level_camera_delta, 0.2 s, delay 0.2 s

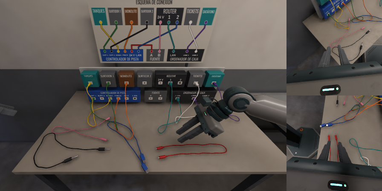R 165 454 321, -57 82 3, 5 0 100, 30. L -554 345 364, 33 82 47, 82 0 -57, 29. Base. Head 0 36. Camera 589, 0 59 81, 100 0 0

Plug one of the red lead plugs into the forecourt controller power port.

R434558472500473501500 L500500500 B500500500
